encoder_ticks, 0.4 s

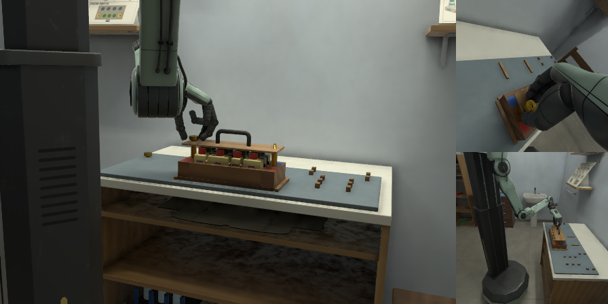R joints -67 17 95 -39 -107 76, 387 422 132, 0 0 -100, 93 -37 0, 33, tips 19 30 149, 31 82 150, 8 82 150, -13 48 79. Torso joints 733. Base. Camera -251 -663 327, 56 80 -19, 82 -57 3
1280,2241,3130,1606,832,2909,33,19,30,149,31,82,150,8,82,150,-13,48,79,733,0,0,2048

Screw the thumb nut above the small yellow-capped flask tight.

1335,2139,3271,1745,1035,2535,33,20,30,149,31,82,150,8,82,150,-13,48,80,733,0,0,2048
